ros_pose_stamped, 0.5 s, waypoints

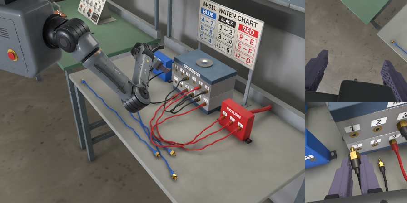R 528 -401 940, 58 -40 -71, -57 -82 0, 18. L 534 396 1315, 0 0 -100, 0 -100 0, 94. Base. Camera -764 -975 1771, 72 36 -59, 44 -90 -1
right_pose: {position: {x: 0.5281, y: -0.4006, z: 0.9397}, orientation: {x: 0.883, y: -0.275, z: 0.363, w: 0.115}}
right_gripper: {position: 0.0179}
left_pose: {position: {x: 0.5343, y: 0.3965, z: 1.3150}, orientation: {x: 1.000, y: 0.000, z: 0.000, w: 0.000}}
left_gripper: {position: 0.0940}
base: {forward: 0.0000, left: 0.0000, turn_left: 0.000}

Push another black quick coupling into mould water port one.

right_pose: {position: {x: 0.5441, y: -0.4185, z: 0.9282}, orientation: {x: 0.879, y: -0.284, z: 0.364, w: 0.122}}
right_gripper: {position: 0.0000}
left_pose: {position: {x: 0.5343, y: 0.3963, z: 1.3152}, orientation: {x: 1.000, y: 0.000, z: 0.000, w: 0.000}}
base: {forward: 0.0002, left: -0.0001, turn_left: 0.000}
